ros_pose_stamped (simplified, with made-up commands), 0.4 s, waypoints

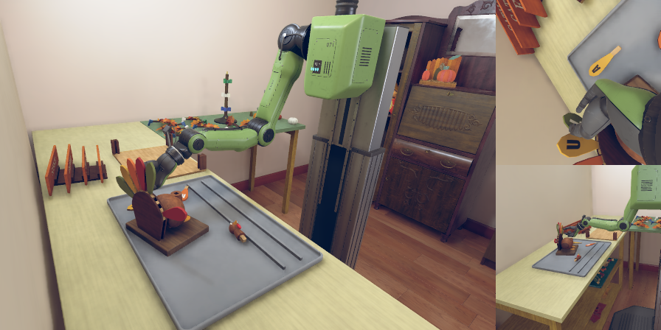R 683 -193 133, 98 20 2, 8 -32 -94, 15, tips 15 26 124, 15 68 126, 7 44 75, -10 41 66. Base. Camera 906 567 495, -61 -70 -37, -77 64 6
pose: {position: {x: 0.6833, y: -0.1933, z: 0.1332}, orientation: {x: -0.610, y: 0.345, z: -0.537, w: 0.470}}
gripper: {position: 0.0152}
thumb: {thumb_x: 0.0152, thumb_y: 0.0257, thumb_z: 0.1242}
index: {index_x: 0.0150, index_y: 0.0680, index_z: 0.1257}
middle: {middle_x: 0.0066, middle_y: 0.0438, middle_z: 0.0745}
ring: {ring_x: -0.0098, ring_y: 0.0405, ring_z: 0.0656}
base: {forward: 0.0000, left: 0.0000, turn_left: 0.000}

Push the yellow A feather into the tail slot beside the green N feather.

pose: {position: {x: 0.6368, y: -0.2288, z: 0.1619}, orientation: {x: -0.622, y: 0.265, z: -0.586, w: 0.448}}
gripper: {position: 0.0195}
thumb: {thumb_x: 0.0152, thumb_y: 0.0217, thumb_z: 0.1242}
index: {index_x: 0.0150, index_y: 0.0720, index_z: 0.1247}
middle: {middle_x: 0.0066, middle_y: 0.0434, middle_z: 0.0742}
ring: {ring_x: -0.0099, ring_y: 0.0403, ring_z: 0.0656}
